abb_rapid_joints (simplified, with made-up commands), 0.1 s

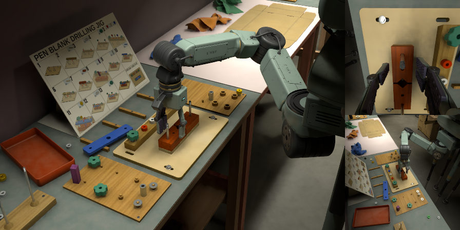R joints 56 104 -72 119 -68 98 -23, 614 49 921, 0 0 -100, 100 0 0, 57. Torso joints 584. Base. Camera 58 920 1668, 44 -70 -56, -86 -52 -3
MoveAbsJ [55.6,104.3,-71.6,119.4,-68.2,98.3,-22.6], v10, fine, tool0;
g_MoveTo 57.0;
Set_torso [583.5];
Set_base [0.0,0.0,0.0];

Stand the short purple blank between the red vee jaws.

MoveAbsJ [52.7,107.8,-68.0,113.8,-64.2,101.6,-24.0], v300, fine, tool0;
